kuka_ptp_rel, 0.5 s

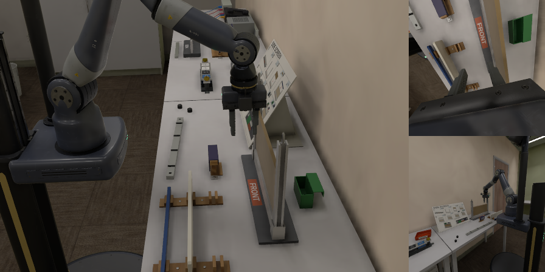R joints 15 37 78 0 64 75, 534 -124 254, 0 -1 -100, 100 0 0, 46. Torso joints 586. Base. Camera 425 -1127 801, 0 87 -49, 100 -2 -4

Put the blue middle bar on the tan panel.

PTP_REL {A1 12.34, A2 -8.91, A3 14.06, A4 0.02, A5 -5.23, A6 -12.32}
